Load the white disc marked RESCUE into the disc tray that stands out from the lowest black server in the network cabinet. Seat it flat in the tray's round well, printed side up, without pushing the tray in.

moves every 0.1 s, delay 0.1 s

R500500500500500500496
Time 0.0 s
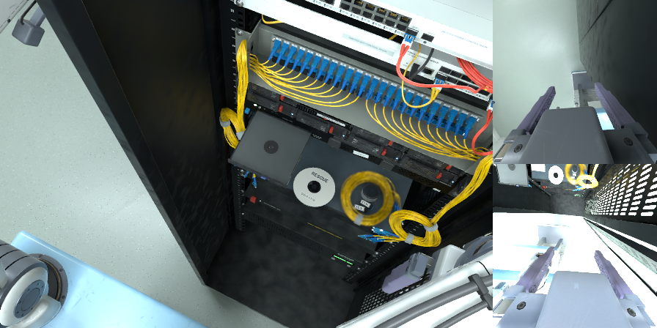C567 R552635266500600500590500457080e489595237 L445650357500600500590500457080e413596291

R500505503501501501500
R499514507503502502492
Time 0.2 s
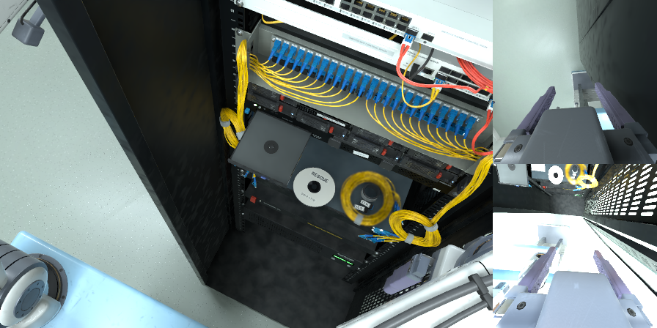C567 R552635266500600500590500457076e489595237 L445650357500600500590500457080e413596291

R499528514506505504500
R498542521509507506491
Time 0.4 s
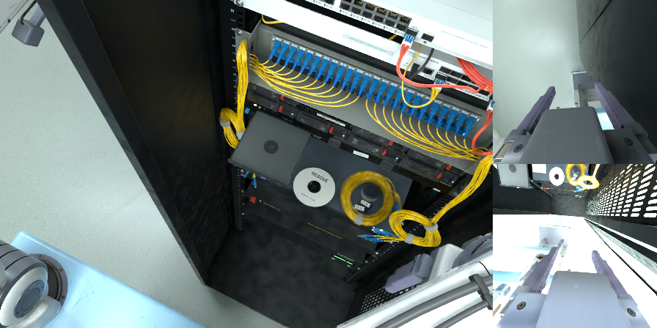C567 R552639268498600503589503455068e489595237 L445650357500600500590500457080e413596291

R498553526511509508500
R497559530513509509491
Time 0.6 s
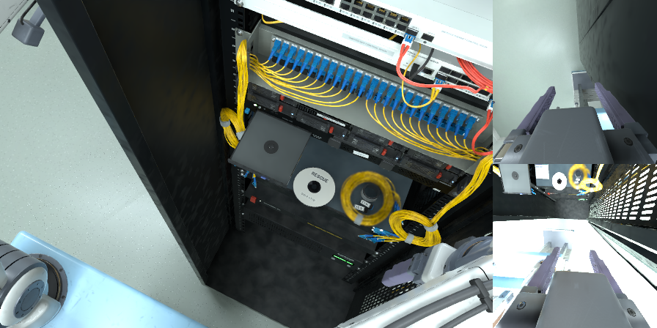C567 R552647272494599509587510451059e489595237 L445650357500600500590500457080e413596291

R497561531513510509500
R497561531514510509492
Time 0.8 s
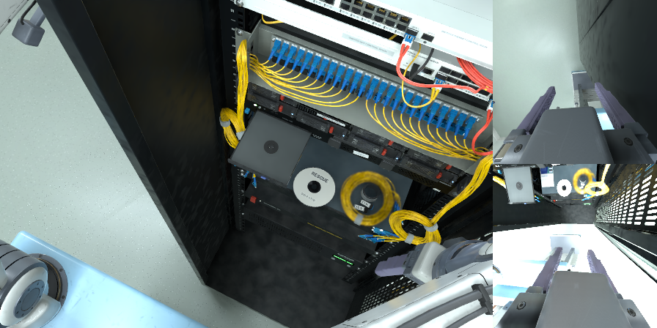C567 R551658278489598517583518448050e491595237 L445650357500600500590500457080e413596291

R498561531514511509500
R498561530513511509491
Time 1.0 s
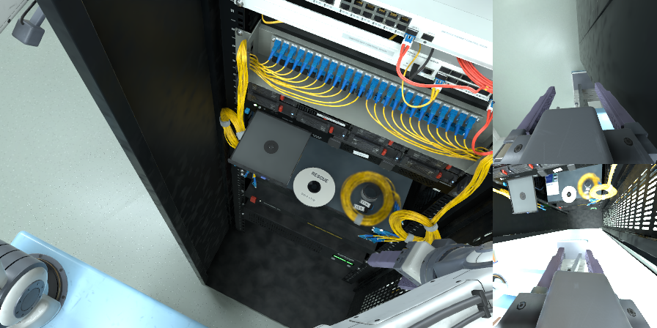C567 R551668283485596525579527445042e494595239 L445650357500600500590500457080e413596291

R498561530513511509500
R498561530513511508491
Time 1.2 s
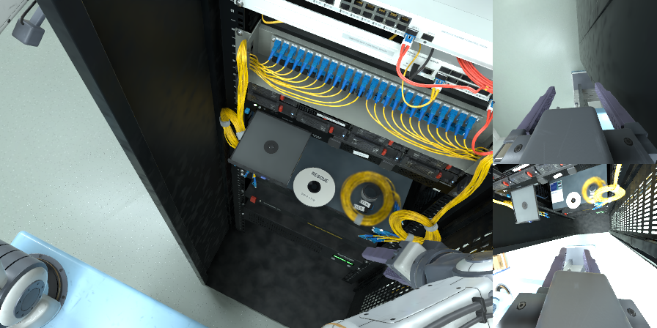C567 R550678288481593533573535442033e498595240 L445650357500600500590500457080e413596291

R498561530513511508500
R499560530513511508494
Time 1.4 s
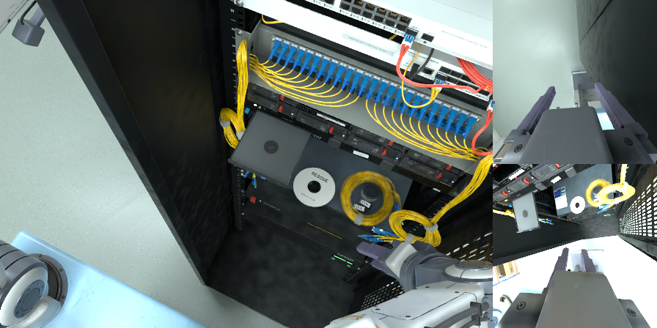C567 R550689293479589541568543441024e504596243 L445650357500600500590500457080e413596291

R499560530512511508500
R499560530512511508500
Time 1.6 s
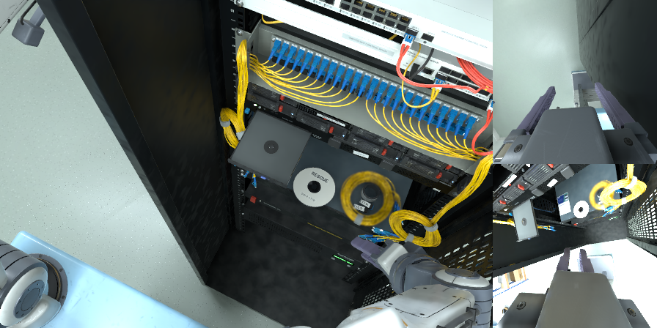C567 R550699298478584549562551440018e512598246 L445650357500600500590500457080e413596291

R498561529512511508500
R499561529512512508500
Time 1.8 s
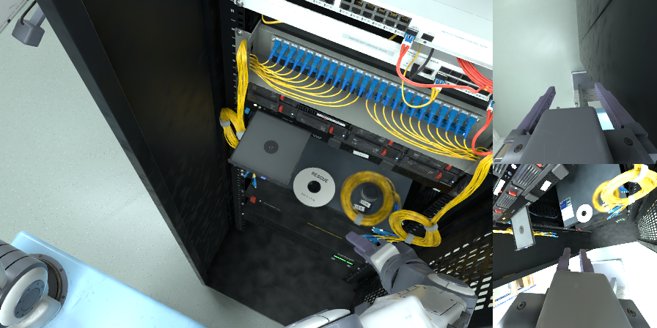C567 R549709303477580556555558440018e521602250 L445650357500600500590500457080e413596291

R499561528512512508500
R499561528512512508500
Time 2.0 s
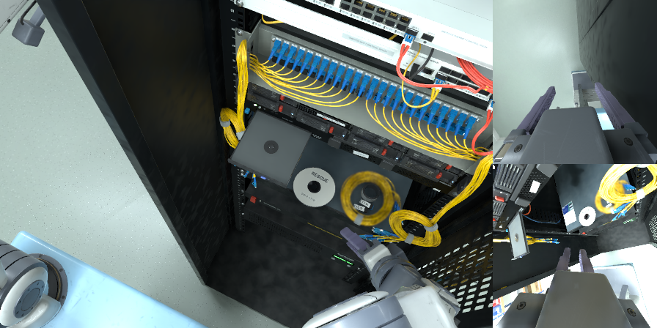C567 R549719308477575562548565441018e531608254 L445650357500600500590500457080e413596291

R499561528512512507500
R499561528512512507500
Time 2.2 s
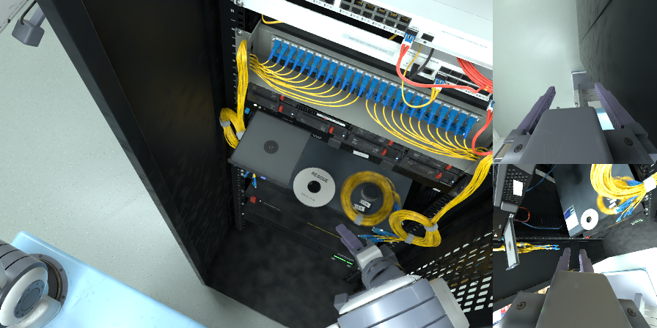C567 R548730313477569569541571442018e541616259 L445650357500600500590500457080e413596291

R500561528512512507500
R499561527511513507500
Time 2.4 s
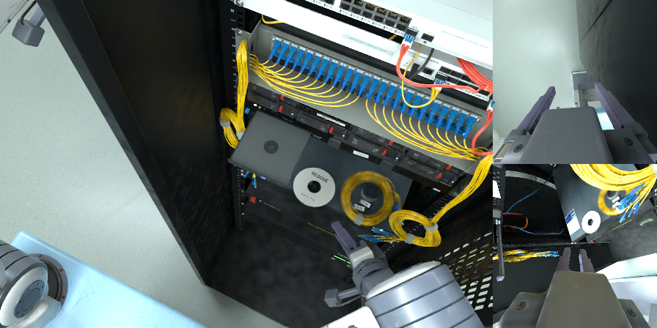C567 R548740317479563574533576444018e550627265 L445650357500600500590500457080e413596291

R499561527512513506500
R498561526512513506500
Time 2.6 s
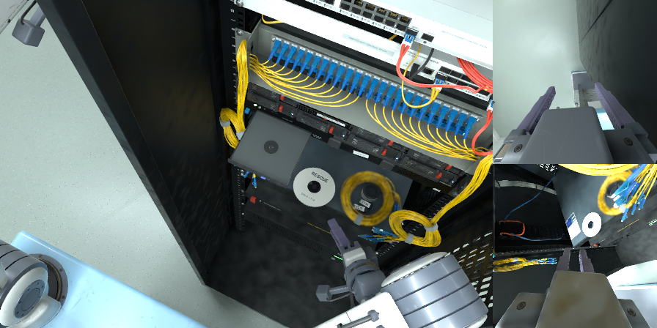C567 R548750322482558580526581447018e556640270 L445650357500600500590500457080e413596291

R498561525512513506500
R498561524512513506500
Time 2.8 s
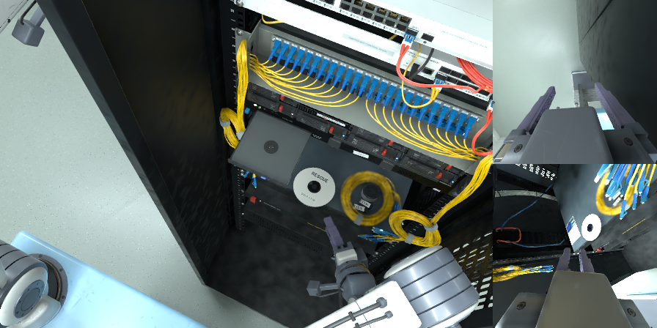C567 R547761326486552585519585451018e560655274 L445650357500600500590500457080e413596291

R498561524512514505500
R497561523512514505500
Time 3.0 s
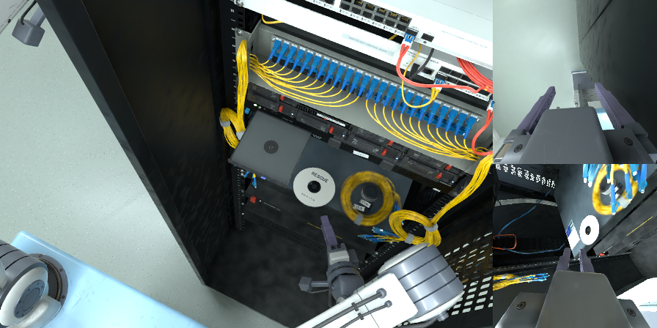C567 R547771330491545589513589456018e561669279 L445650357500600500590500457080e413596291

R497560522511513505500
R497557520511512505500
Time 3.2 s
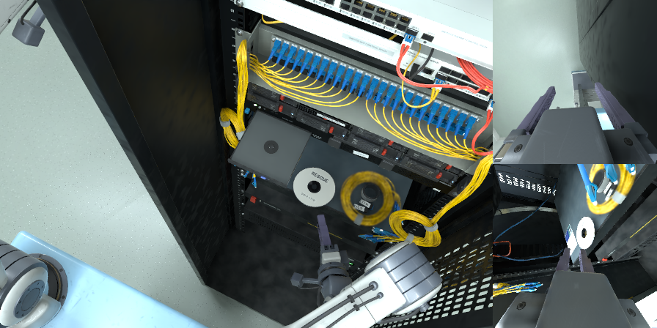C567 R546782334497539592507592461018e559684282 L445650357500600500590500457080e413596291

R498547517509510505500
R498534512507508504500
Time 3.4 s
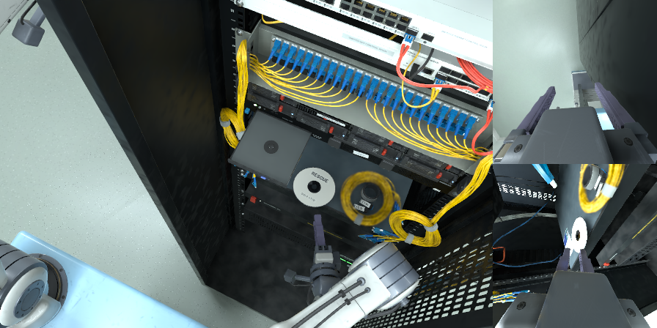C567 R546791337502534594502594466018e555697284 L445650357500600500590500457080e413596291

R499520508504505502500
R499511504502503501500
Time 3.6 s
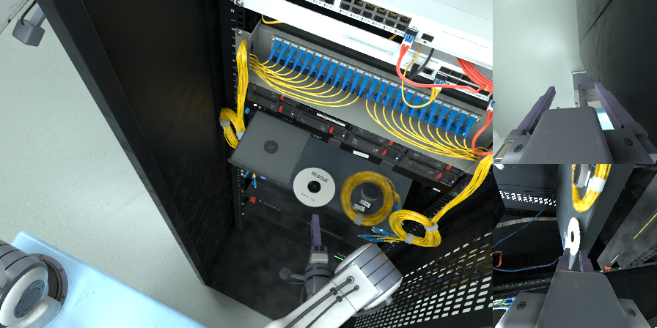C567 R545795338504531595499595469018e552703285 L445650357500600500590500457080e413596291

R500505503
hold
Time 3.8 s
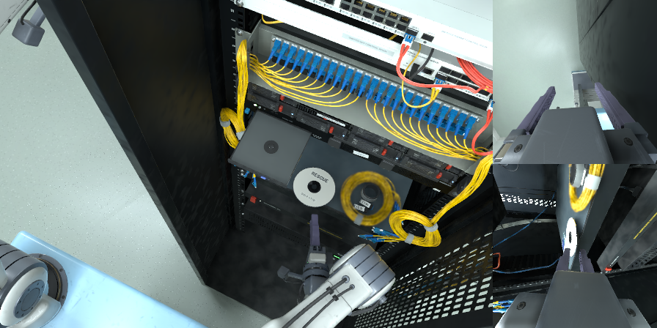C567 R545796339505530595498595470018e551704286 L445650357500600500590500457080e413596291

hold
hold
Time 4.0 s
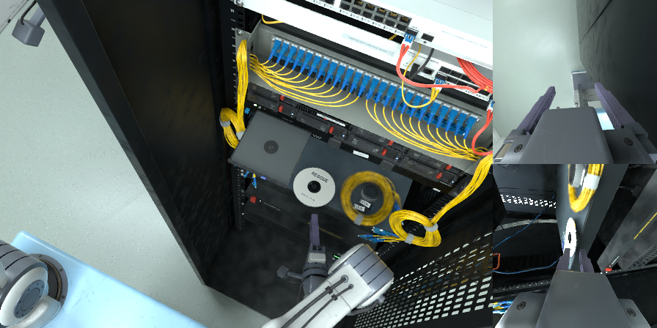C567 R545796339505530595498595470018e551704286 L445650357500600500590500457080e413596291

R500500502503500500500
R501501505506500499500
R501503509511500499500
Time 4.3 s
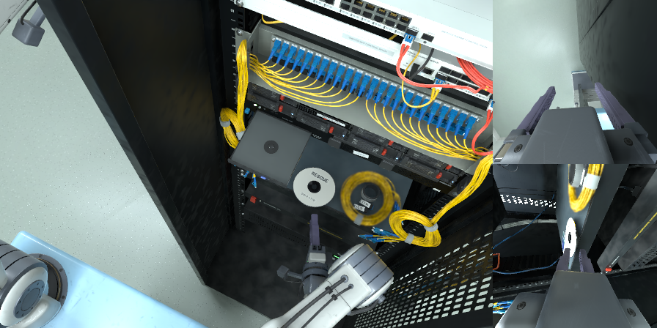C567 R546796340505529596498596471018e551706285 L445650357500600500590500457080e413596291

R501504512513500499500
R501505514514500499500
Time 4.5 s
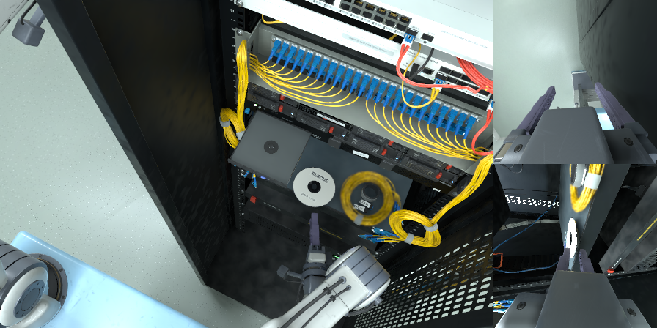C567 R546797341506523597499597477018e549711285 L445650357500600500590500457080e413596291

R501503515512500499500
R502502517509500500500
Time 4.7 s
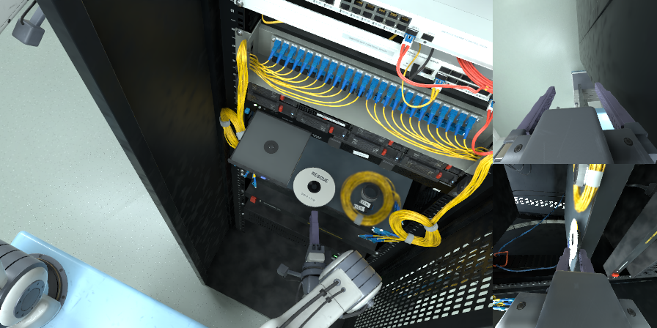C567 R546798344505515599499599485018e546716284 L445650357500600500590500457080e413596291

R502501519
R501501519502500500500
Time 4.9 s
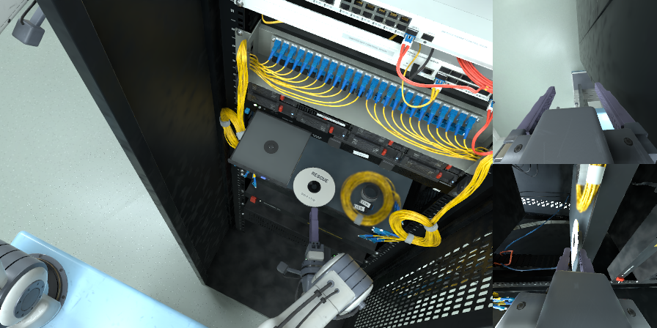C567 R546798346505510599499600490018e544719284 L445650357500600500590500457080e413596291

R501500517
R500500511
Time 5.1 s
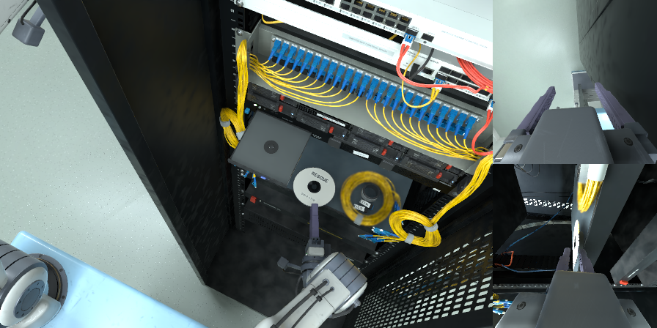C567 R546798350505509599499600491018e542719286 L445650357500600500590500457080e413596291

hold
hold
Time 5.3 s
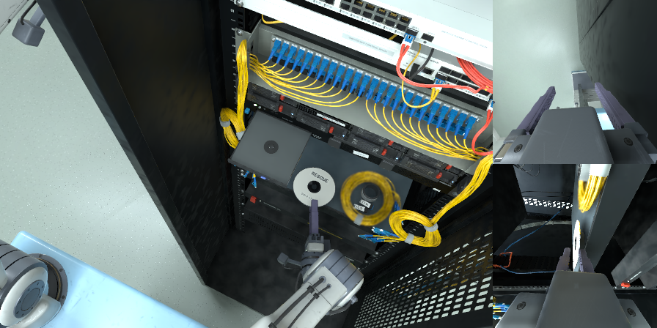C567 R546798352505509599499600491018e541719287 L445650357500600500590500457080e413596291

R500500500500501500482
hold
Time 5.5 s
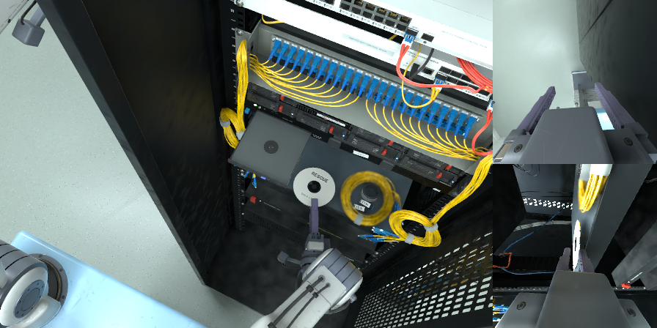C567 R546798352506509599499600491015e541719287 L445650357500600500590500457080e413596291

hold
R500500500500500500500
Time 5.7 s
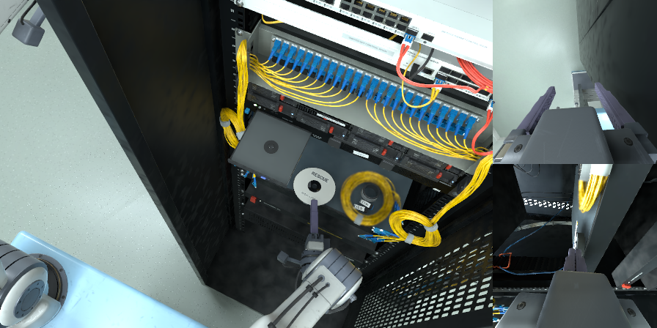C567 R546798352506509599499600491000e541719287 L445650357500600500590500457080e413596291

R500499500
R500493499
R500486498
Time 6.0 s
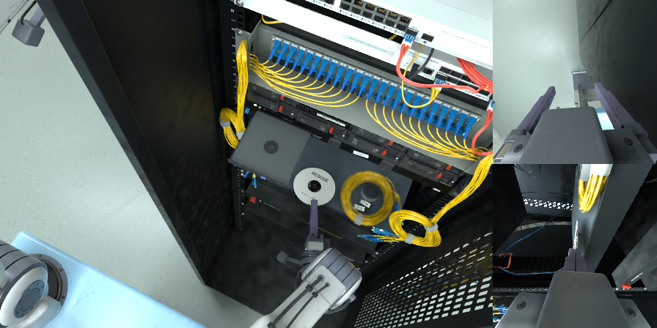C567 R546798352506509599499600491000e541719287 L445650357500600500590500457080e413596291

R500478493499500500500
R500475489
